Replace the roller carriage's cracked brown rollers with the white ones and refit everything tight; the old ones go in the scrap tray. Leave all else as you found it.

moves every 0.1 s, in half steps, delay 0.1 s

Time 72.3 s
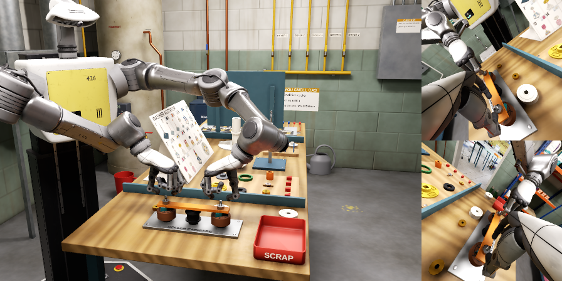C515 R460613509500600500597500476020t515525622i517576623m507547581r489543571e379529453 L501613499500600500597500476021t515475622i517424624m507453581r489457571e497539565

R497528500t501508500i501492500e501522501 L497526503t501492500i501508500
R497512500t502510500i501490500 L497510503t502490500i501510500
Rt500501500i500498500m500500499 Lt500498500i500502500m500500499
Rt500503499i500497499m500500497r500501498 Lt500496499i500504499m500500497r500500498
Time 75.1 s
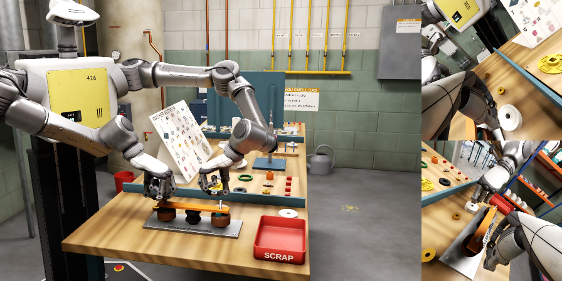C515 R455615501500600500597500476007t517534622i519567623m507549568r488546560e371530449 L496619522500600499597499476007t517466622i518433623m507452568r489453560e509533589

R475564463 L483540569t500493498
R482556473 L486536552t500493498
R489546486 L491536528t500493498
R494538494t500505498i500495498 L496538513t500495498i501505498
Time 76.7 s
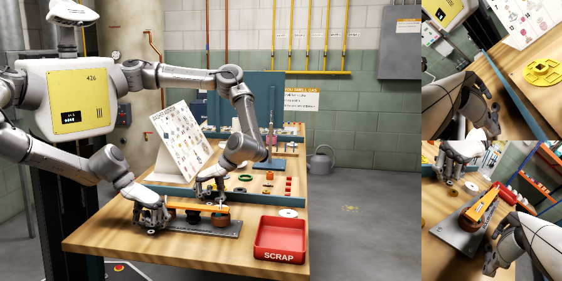C515 R450631492500600500597500476020t516526622i518575623m507548575r489545567e363541447 L492630538500600500597500476019t516474622i517425623m507453577r489455567e512537601

L497488500m500500502r500501502
Rr500499501
hold
R499498501 L499498501
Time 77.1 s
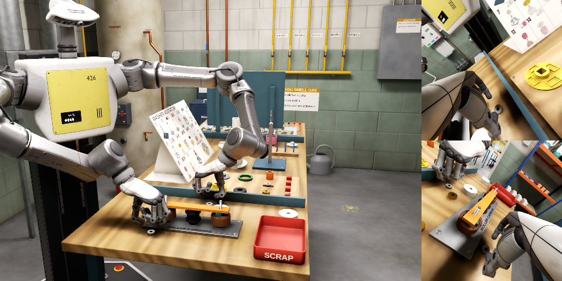C515 R450628492500600500597500476019t516526622i518575623m507547580r489543571e363539446 L492628538500600500597500476019t516474622i517425623m507453580r489457571e512535601

hold
Lt499503503i500495505m499500504
Lt497512510i501483511m499496523
Lt495525512i504472512m498472546
Lt495528507i505474506m500446547
Lt496522501i506483500m500442529
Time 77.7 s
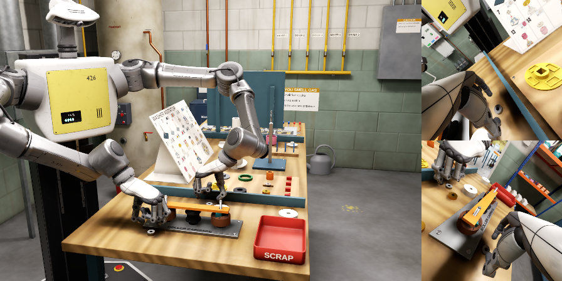C515 R450628492500600500597500476019t516526622i518575623m507547580r489543571e363539446 L492628538500600500597500476044t513487633i518405635m505448607r489457571e512535601

Li505492498m502462507
Lt499505499m501483500
hold
Ri500501501 Li501497499
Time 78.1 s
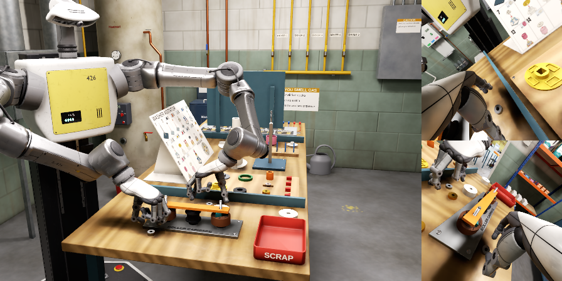C515 R450628492500600500597500476019t516526622i518575623m507547580r489543571e363539446 L492628538500600500597500476103t509509633i525390636m506389635r489457571e512535601

Rt499497503i500505505m500500505
Rt497488510i501516511m499504523
Rt495475512i504527511m498528546
Rt495471507i505526506m500554547
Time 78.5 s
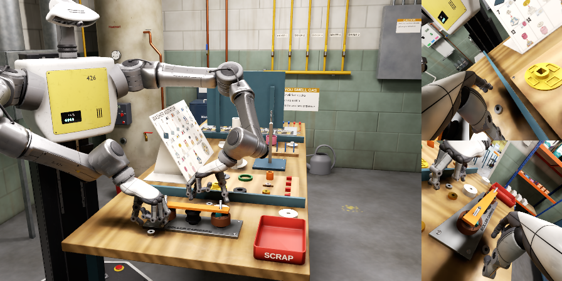C515 R450628492500600500597500476034t514518630i518588633m506548597r489543571e363539446 L492628538500600500597500476104t509510633i526390636m506387635r489457571e512535601

Rt496477500i506518500m501558528
Ri505508498m502538507
Ri503503499m501517500
hold
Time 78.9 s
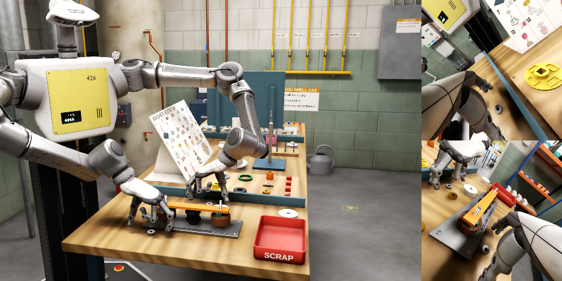C515 R450628492500600500597500476103t509491633i525611635m507609635r489543571e363539446 L492628538500600500597500476104t509510633i526390636m506387635r489457571e512535601

R497496500t501504501i500496501m500498500 Lt500497501i500499500m500501500
R497488500t501508501i500492501m500492500 L500494494500496500500t501493501i500502500m500505500
R499478501t502511501i500490501m500489500 L504490487500490500500t501491501i500506500m500508500
R503458503500494500500t502511500i500490500m500489500 L512482472501482499500t502490500i500509500m500510500
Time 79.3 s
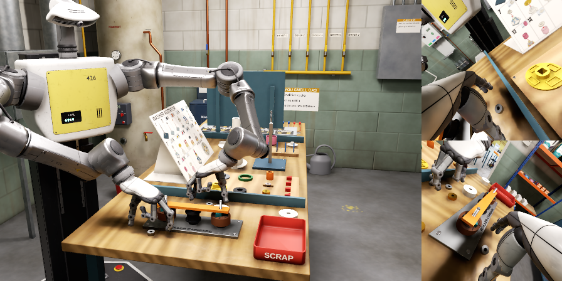C515 R450627492500600500597500476094t510496634i525605636m507607635r489543571e363538446 L493627537500600500598500478097t510505634i525392636m506391635r489457571e512535601

R507442504500488500500t502510500i500490500m500490500e503444500 L519474459501476499500t501491500i500510500m500511500
R514442506500476500500t502510500i500490500m500490500e506436503 L524464447499468499500t501491500i500510500m500511500
R520454509500466500500t502510500i500490500m500489500e513440507 L527460438499464499500t501491500i500510500m500511500
R524468510500462500500t502511500i500490500m500489500 L530458436499462499500t502491500i500510500m500510500
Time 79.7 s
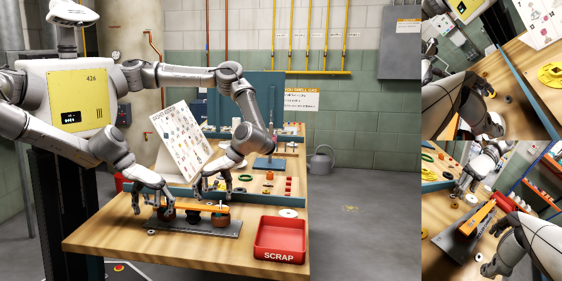C515 R452616493500600500599500489067t512509634i525592636m507593635r489543571e363528446 L497622528500600500600500498072t511493634i525405636m506404635r489457571e511535599

R525480512500462500500t502511500i500490500m500489500 L530458436499462499500t501491500i500510500m500511500
R525488512500460500500t500501500i500498500m500499500 L530460436499460499500t501491500i500510500m500510500
R524486510500460500500t500503500i500497500m500498500r500500499 L528460434499460501500t501493500i500504500m500505500
R524486510501462499500t500499500i500498500m500499500r500500501 L530458436497462500500t500498500i500504500m500503500
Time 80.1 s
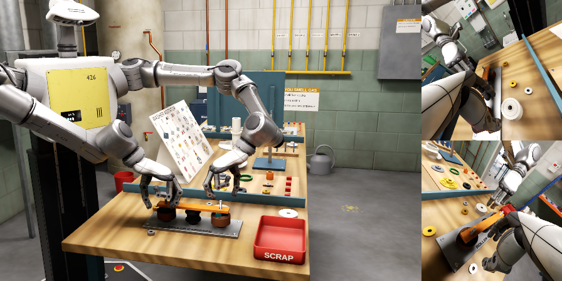C515 R458612495500600499598500518049t513518634i525584636m507584635r489543571e368519449 L504613514500600501597500526048t513482634i525417636m506418635r489457571e510533594

R524488510501462499500t500503500i500494500m500495500r500500501 L530458436499462499500
R522488512500460500500t501504500m500496500 L528458437499462499500t500496499i500505499m500504499r500500499
R524488513500460500500m500499500r500500499 L528460437499462499500t500499500i500501500m501500500r500500501
R525488512500462500500t500499500m500499500r500501500 L528460440499462499500t500499500i500499500m501500500r500500501
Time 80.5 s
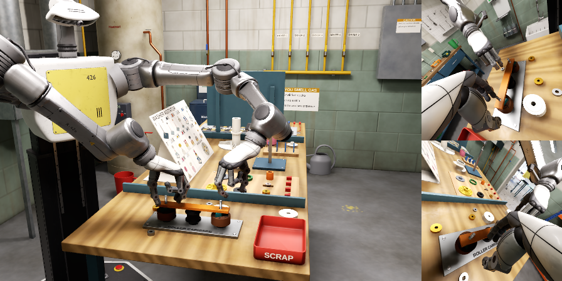C515 R463610497500600500589500545041t514522634i525578636m507579635r489543572e376508454 L511605500499600500586500552041t514479634i525422635m506421635r489457571e509531588

R524488510500462500500t500501500m500499500 L525464443499464499500
R524486510500460500500 L519476454499472499500
R522486512500460500500 L512488466500480497500
R522488512500462500500r500499500e557492559 L506502483500488497500
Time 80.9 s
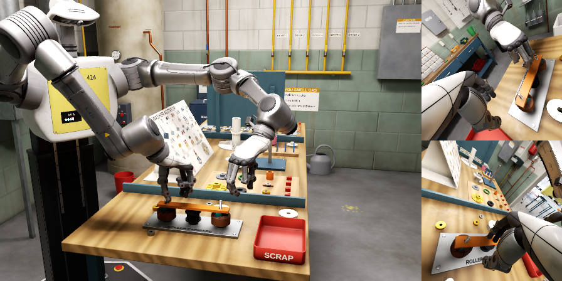C515 R469608499500600500573500569039t514523634i525578636m507578635r489544572e390496468 L516599489499600500572500570043t514479634i525420636m507420635r489457572e506530582

R522488512500462500500e546514539 L502512493e493512484
R522488512501460501500e536530523 L499512499e495510489
R524488510501460501500e532540513
R521492510500462500500e531546509
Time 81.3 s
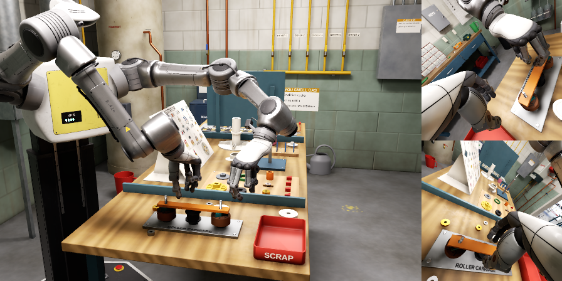C515 R475606502500600500550500587039t514523634i525578636m507578635r489543572e399496477 L517601487500600500569500572043t514479634i525420636m507420635r489457572e505531580

R521492510500464500500e528552506
R518502510500470500500e524558502
R513514507500476500500e520560500
R506522503e513552496
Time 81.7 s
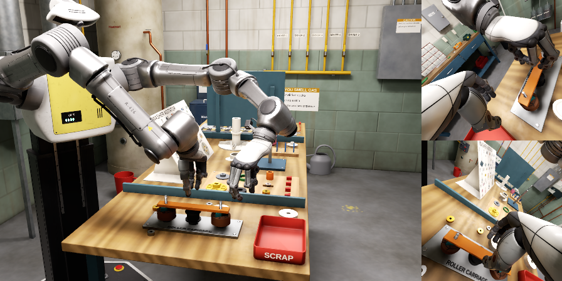C515 R479606504500600500527500596039t514523634i525578636m507578635r489543572e404505478 L517601487500600500569500572043t514479634i525420636m507420635r489457572e506530580

R500522500500496500500e506540494
R497512500
R496504501
hold
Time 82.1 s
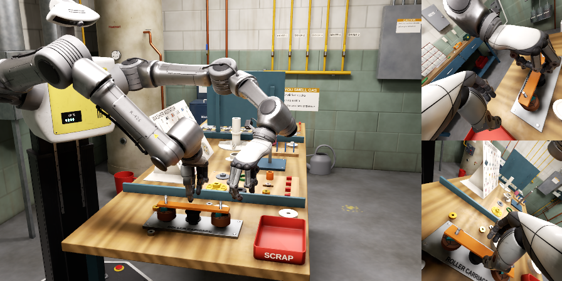C515 R480609504500600500524500597039t514523634i525578636m507578635r489543572e405511477 L517601487500600500569500572043t514479634i525420636m507420635r489457572e506530580

hold
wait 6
L496498499
hold
hold
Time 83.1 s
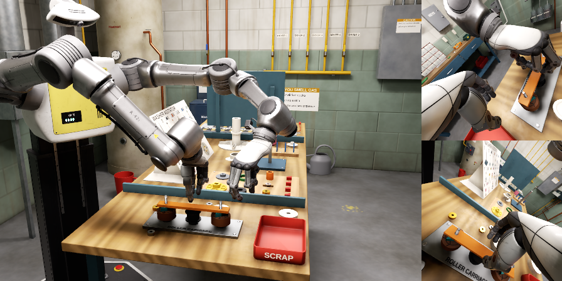C515 R480609504500600500524500597039t514523634i525578636m507578635r489543572e405511477 L517601487500600500569500572043t514479634i525420636m507420635r489457572e505530580

hold
R496508501
R494518500e500532492
R494532500e502550487
R496540499501500499500t500501500i500497500m500498500e502558487
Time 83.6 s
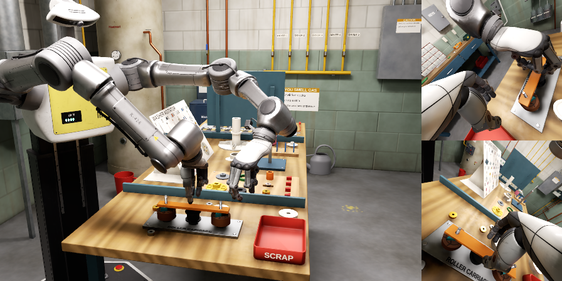C515 R480612504500600500524500597039t514523634i525578636m507578635r489543572e405513477 L517601487500600500569500572043t514479634i525420636m507420635r489457572e505531580

R497536500t501505500i500493499m500495500e503554492
R497524500t501508500i500490499m500492500e501538496
R496510501t502510500i500494500m500490500e500524497
Rt501509500i500501500m500495500
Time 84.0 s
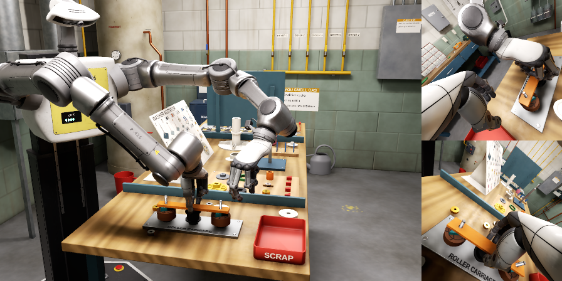C515 R480619504500600500524500597029t515527634i525572635m507573635r489543572e405522474 L517601487500600500569500572043t514479634i525420636m507420635r489457572e505531580

Rt500502499i500498499m500499499 L496496501
Rt501510497i499494498m500495497r500501498
Rt501517494i499489497m500490495r500500497
Rt502520494i499489497m500490496r500500497
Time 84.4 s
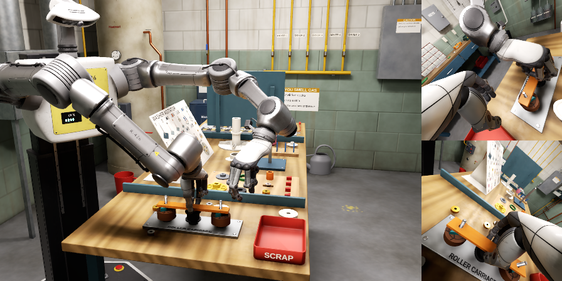C515 R480619504500600500524500597025t515530634i526571635m507571635r489543571e405523474 L517601487500600500569500572043t514479634i525420636m507420635r489457572e505530580

Rt501520494i499488497m499489496r500500497
Rt501519494r500500497
Rt501519494r500500497
R497498500t501520494i498489497r500500497
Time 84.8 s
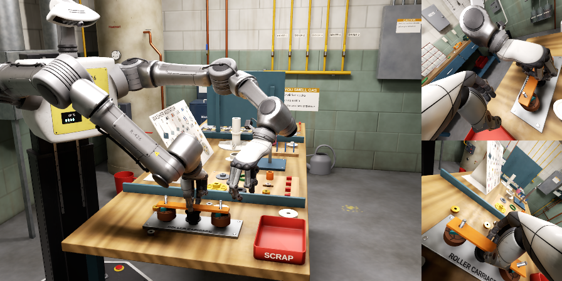C515 R480619504500600500524500597023t515531634i526570635m507570635r489544567e405523474 L517601487500600500569500572043t514479634i525420636m507420635r489457572e505530580

R497492500t501520494r500501497
R497484500t501520494r500501497
R497472500t501520494r500501497e496498496
R497462500t501520494r500501498e494494494
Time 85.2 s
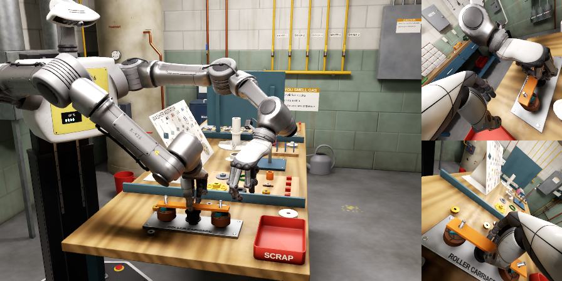C515 R480618504500600500524500597023t515531634i526570635m506570635r489544563e404522474 L517601487500600500569500572043t514479634i525420636m507420635r489457572e505530580

R497454500t501520494e492486494
R497452500t501520494r500502499
R494452500500498500500t501520494
R489452500t501520494m500491497
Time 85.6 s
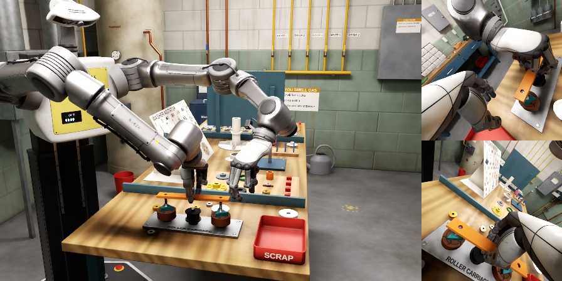C515 R480610504500600500524500597023t515531634i526569635m506570635r489546561e402517472 L517601487500600500569500572043t514479634i525420636m507420635r489457572e505530580

R477458500500494500500t501520494 L493498504
R459470501500486500500t501520494 L486496511
R439486500500478500500t501520494 L473494521
R419502500500470500500t501520494 L456492532
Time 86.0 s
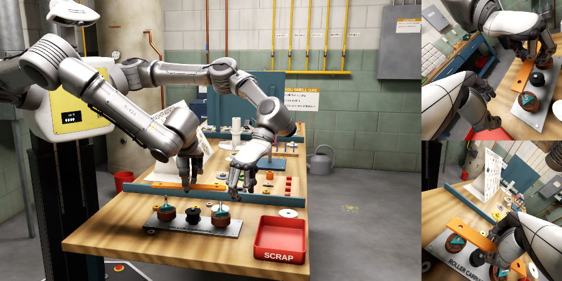C515 R476602504500600500519500598023t515531634i526569635m507570635r489547560e399510471 L516601488500600500569500572043t514479634i525420636m507420635r489457572e506530581

R404510501501466501500t501520494 L443494541
R395514501501462501500t501520494 L440494544
R392516501501460501500t501520494 L447500537
R393516498500460503500t501520494e471490481 L463514528
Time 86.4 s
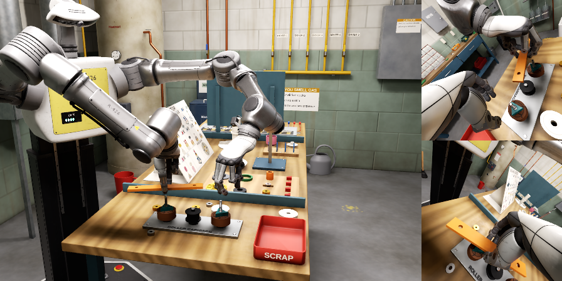C515 R457604504501600500495500600023t515531634i526569635m507570635r489547560e391507465 L506600495501600500569499572043t514479634i525420636m507420635r489457572e509524592

R393516498500460503500t501520494e471486484 L478524515500500503500
R391516499500460503500t501520494 L490526507
R397516499501462501500t501520494 L496516501
R405516500501466501500t501520494e471508478 L497506500
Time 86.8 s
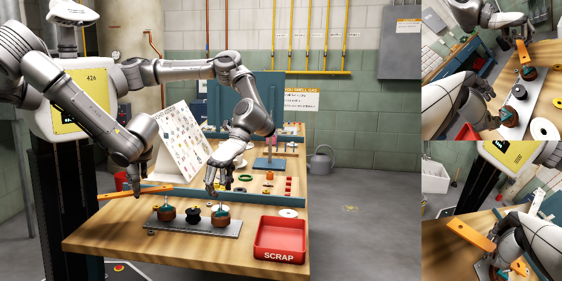C515 R435607504501600500467500594023t515531634i526569635m507570635r489547560e384504461 L501605499500600500569500572043t514479634i525420636m507420635r489457572e510525595

R424524501499474501500t501520494e476522478
R448536500499482501500t501520494
R469540499500488503500t501520494
R486530500t501520494
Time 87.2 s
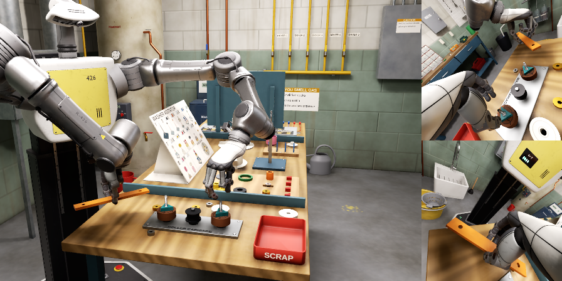C515 R420613504501600500449501586023t515531634i526569635m507570635r489547560e378506456 L501606499500600500569500572043t514479634i525420636m507420635r489457572e510526595

R494520503t501520494
Rt501520494
Rt501520494
Rt501520494
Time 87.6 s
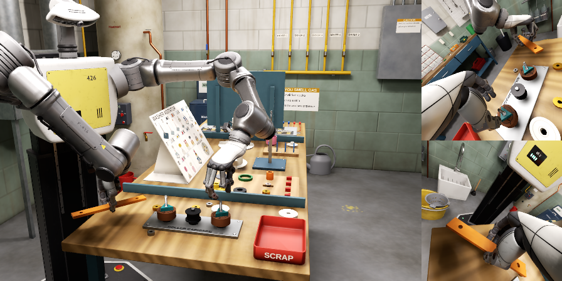C515 R418618504500600500447500585023t515531634i526569635m507570635r489547560e380510456 L501606499500600500569500572043t514479634i525420636m507420635r489457572e510526595

Rt501520494
Rt501520494
Rt501520494
Rt501520494 L499498501
Rt501520494
Rt501520494
Rt501520494
Rt501520494 L497498500
Rt501520494 L497500500
Rt501520494 L497506500
